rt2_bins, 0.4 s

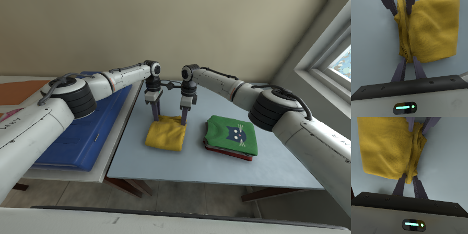R 539 -19 818, -18 6 -98, 97 -12 -19, 26. L 560 127 817, -21 -1 -98, -97 13 21, 26. Base. Head 3 50. Camera 146 4 1315, 64 3 -76, 5 -100 0

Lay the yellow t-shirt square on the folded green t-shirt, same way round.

0 125 128 128 129 137 128 222 125 129 128 130 134 128 223 128 128 128 128 128
